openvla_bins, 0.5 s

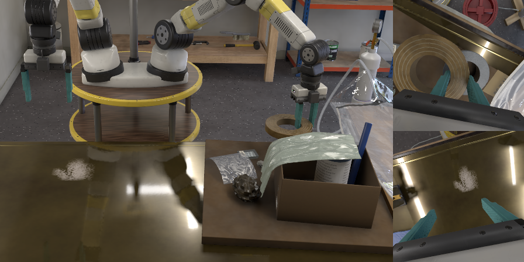R -444 -102 1587, -4 88 46, 100 1 6, 110. L 374 -23 1826, -3 89 46, 96 -10 25, 40. Camera 949, 4 -89 -46

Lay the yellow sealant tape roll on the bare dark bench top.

45 118 139 127 148 137 255 36 137 119 128 128 128 3
